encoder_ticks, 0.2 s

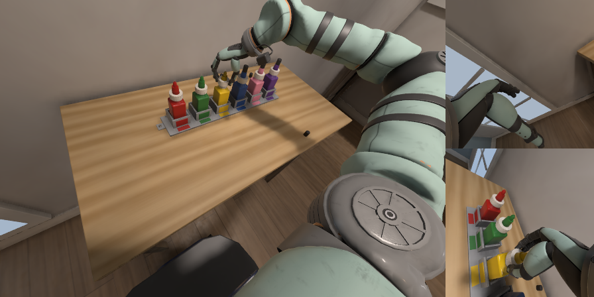R joints 95 98 -72 104 -86 61 153, 561 -330 123, 0 -1 -100, 80 60 -1, 28, tips 12 19 104, 17 59 105, 3 61 105. L joints 120 115 -64 120 131 -112 88, 441 388 285, 0 0 -100, -95 -30 0, 81, tips 13 10 103, 18 -89 104, 3 -90 105. Torso joints 118. Base. Camera 215 -46 406, 38 -41 -83, -53 -83 17
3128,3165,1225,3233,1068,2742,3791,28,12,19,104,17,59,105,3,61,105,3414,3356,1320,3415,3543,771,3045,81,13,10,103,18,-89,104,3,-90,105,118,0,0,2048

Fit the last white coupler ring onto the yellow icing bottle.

3125,3173,1225,3246,1054,2725,3833,14,14,36,100,17,50,102,4,55,103,3414,3355,1320,3415,3543,770,3045,81,13,10,103,18,-89,104,3,-90,105,118,0,0,2048
